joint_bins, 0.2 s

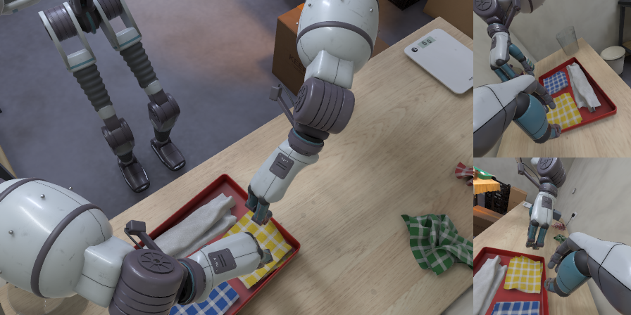R joints 120 33 -94 62 132 -64 -55, 891 -112 1029, -7 15 -99, 25 96 13, 24, tips 21 36 154, 30 80 155, 6 80 155. L joints 128 33 -106 84 116 -50 -33, 815 33 996, 1 5 -100, -28 96 5, 38, tips 21 -29 153, 30 -87 155, 6 -87 155. Torso joints 430. Base. Camera 1067 -233 1790, -41 29 -87, 58 81 0

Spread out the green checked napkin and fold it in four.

131 128 124 131 132 129 153 52 128 128 128 128 128 128 128 128 128 126 135 131 123 128 125 122 82 128 128 128 128 128 128 128 128 128 128 128 128 128
